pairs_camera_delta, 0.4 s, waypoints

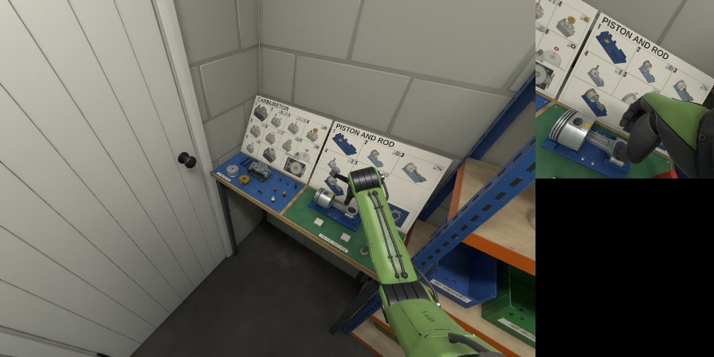R 299 70 768, -7 65 76, 66 -54 52, 35, tips 15 22 124, 23 72 125, 7 72 125, -10 40 66. Base. Camera 703, 0 -72 -69

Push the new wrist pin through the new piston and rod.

position x=+0 y=+1 z=+0 rotation rx=-0.2 ry=-0.2 rz=+0.0 grip=+7 thumb thumb_x=+0 thumb_y=-10 thumb_z=+2 index index_x=-1 index_y=+12 index_z=+2 middle middle_x=-2 middle_y=-12 middle_z=-8 ring ring_x=+0 ring_y=+0 ring_z=+0 | base forward=+0 left=+0 turn_left=+0.0
